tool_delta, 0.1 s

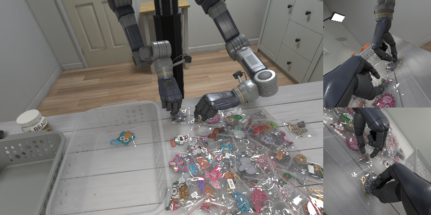R -6 485 532, -9 99 -4, 32 -1 -95, 0, tips 16 43 123, 24 49 125, 6 48 125, -10 43 56, -22 42 51. L 91 476 481, -53 85 -7, 84 53 11, 8, tips 15 -31 125, 16 -63 125, 6 -44 74, -10 -40 66, -22 -39 59. Camera 502, -7 65 75, 99 11 0

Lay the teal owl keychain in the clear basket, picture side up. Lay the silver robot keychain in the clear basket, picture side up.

R497487503501498500501t501509497i498496498m500495498r500500500l501500501 L500500501500500500501t500501500i500500500m500500500r500500500l500501500
